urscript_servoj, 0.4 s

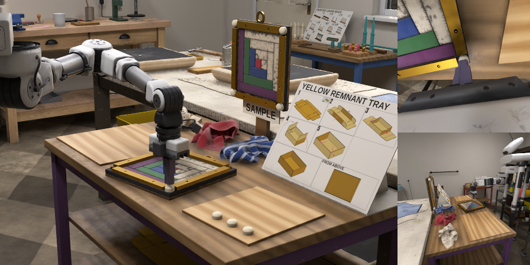R joints -56 95 100 127 92 79 78, 620 -42 55, 1 0 -100, 52 -86 0, 0. Torso joints 640. Base. Camera 297 -1573 642, 25 93 -28, 97 -25 0
servoj([-0.9815, 1.6584, 1.7390, 2.2191, 1.6090, 1.3854, 1.3659])
rq_move(255)
set_torso([0.640])
set_base([0.000, 0.000, 0.0000])

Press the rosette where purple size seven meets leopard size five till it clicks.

servoj([-0.9766, 1.6465, 1.7621, 2.2128, 1.6306, 1.3743, 1.3649])
set_base([0.000, 0.000, 0.0001])
